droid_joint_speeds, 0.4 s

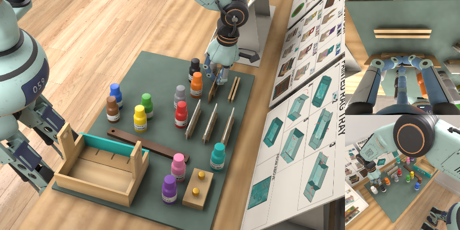R joints -13 55 64 2 57 136, 587 154 45, -8 4 -100, -56 -83 1, 2, tips 0 -8 145, 7 3 145, -10 5 146. Torso joints 270. Base. Camera 676 -772 821, -17 68 -72, 97 26 2

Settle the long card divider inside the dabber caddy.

[0.00, 0.00, 0.00, 0.00, 0.00, 0.00, 0.95, 0.000, -0.015, 0.003, 0.016, 0.004, 0.005, -0.021, 0.015, 0.008, 0.000, 0.000, 0.000, 0.000]
